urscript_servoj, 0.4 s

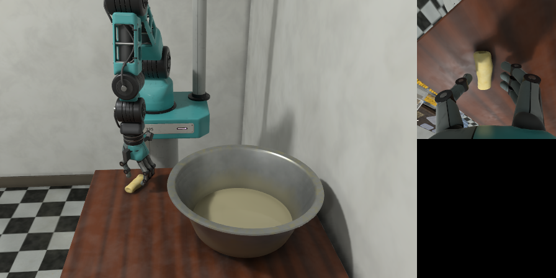R joints 8 42 134 -1 4 -71, 361 -46 41, 0 1 -100, 46 89 1, 48, tips 0 -32 122, 19 30 123, 0 30 123, -19 30 123. Camera 1384 80 709, -88 8 -47, 8 100 2
servoj([0.1457, 0.7400, 2.3422, -0.0143, 0.0630, -1.2362])
rq_move(140)
set_thumb([0.000, -0.032, 0.122])
set_index([0.019, 0.030, 0.123])
set_middle([0.000, 0.030, 0.123])
set_ring([-0.019, 0.030, 0.123])

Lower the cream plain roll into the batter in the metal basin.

servoj([0.1462, 0.8090, 2.3329, -0.0143, 0.0012, -1.2375])
set_index([0.019, 0.031, 0.123])
set_middle([0.000, 0.031, 0.123])
set_ring([-0.019, 0.031, 0.123])
